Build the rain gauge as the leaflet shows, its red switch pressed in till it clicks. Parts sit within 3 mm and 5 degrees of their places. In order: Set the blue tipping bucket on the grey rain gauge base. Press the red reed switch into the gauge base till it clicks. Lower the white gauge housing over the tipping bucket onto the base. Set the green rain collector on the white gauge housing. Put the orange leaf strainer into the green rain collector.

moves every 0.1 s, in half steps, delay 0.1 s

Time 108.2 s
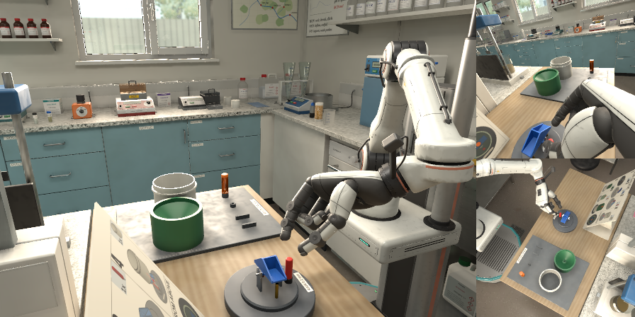C518 R527587389438571466453501588017t522540676i522594678m509562605r486557594l470555584e609510477

hold
hold
Rt500498501i500503501m499500502
Rt499487503i500516503m499498514r500498507l501500502
Rt499468503i502533503m497515545r499501534l502497520
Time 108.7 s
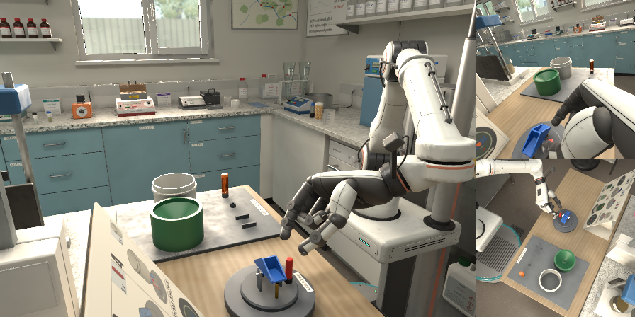C518 R527587389438571466453500588018t521539677i522595678m509561606r486557594l470555584e609510477

Rt500455499i502542499m497556565r495537569l499513554
Rt501462497i507534496m496583552r495579567l492559564
R500498503t501476496i507520496m500568522r497579537l487585538
Rr501548507l490571504
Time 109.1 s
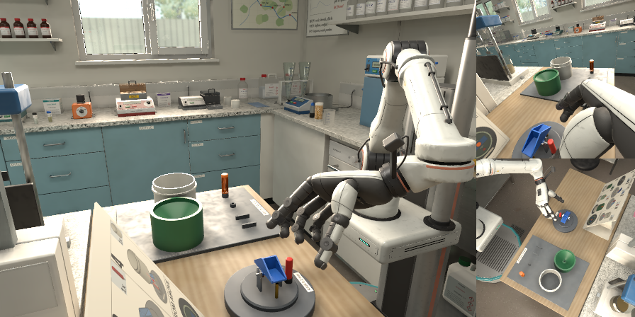C518 R527587389438571466453500588112t521494678i525640679m505614676r482594667l468573644e609510477

Rm501510499r501523498l499532493
Rr501512498l502509496
Rr500507499l501505497
Rm500501500
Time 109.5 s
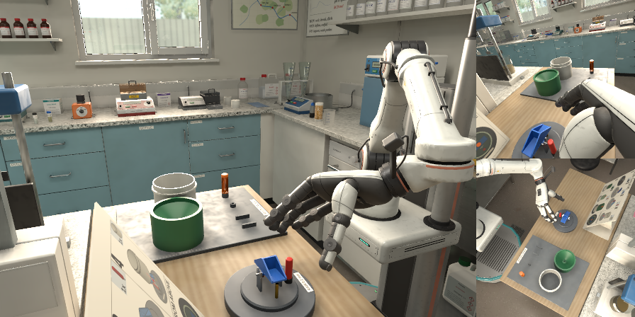C518 R527587389438571466453500588136t522484675i530646678m506648678r482648673l461642649e609510477

hold
hold
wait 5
R488492517500508500500t500502501i500501500m500498500r500497500l500502499
R472486535501516502500r500498500
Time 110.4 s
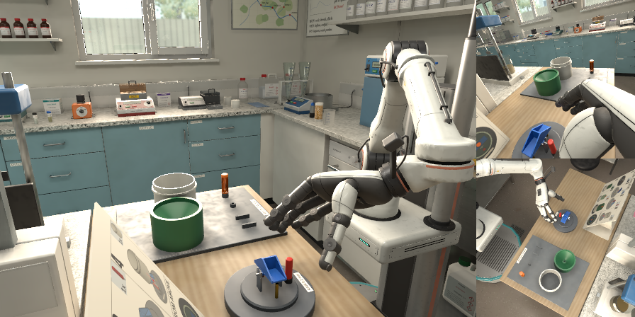C518 R527587389438571466453500588136t522484675i530646678m506649678r482650673l461644648e609510477

R455482552500522503500m500499500
R445480565498530504500
R440480572500534503500
R438480573501536504500
